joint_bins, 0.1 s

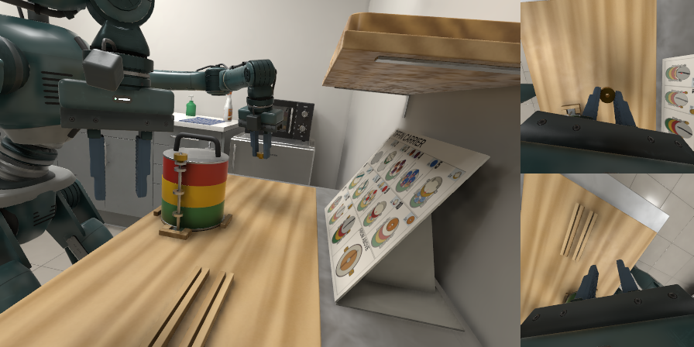R joints 129 57 -124 106 -71 85 91, 435 -298 1001, 0 0 -100, -76 -65 0, 34. L joints 96 28 -90 85 83 -102 -54, 530 169 978, 8 23 -97, 95 -32 0, 24. Torso joints 353. Base. Camera 650 -600 1127, -14 96 -26, 98 18 11

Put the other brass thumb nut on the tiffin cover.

128 128 128 128 128 127 128 79 139 125 120 134 144 130 151 0 129 128 128 128
